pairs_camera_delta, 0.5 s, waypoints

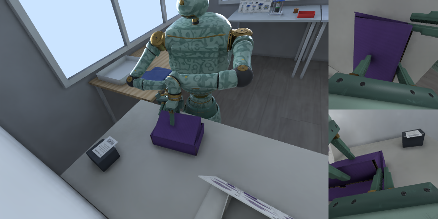R -16 25 953, -32 84 -43, -91 -14 40, 7. L 57 52 875, 5 88 47, 42 -44 79, 65. Base. Camera 1508, -15 -74 -65

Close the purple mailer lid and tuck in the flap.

R: position x=+0 y=+4 z=+3 rotation rx=+0.9 ry=-0.1 rz=-0.2 grip=+2 | L: position x=+10 y=-11 z=+17 rotation rx=+8.8 ry=+1.4 rz=-3.7 grip=+35
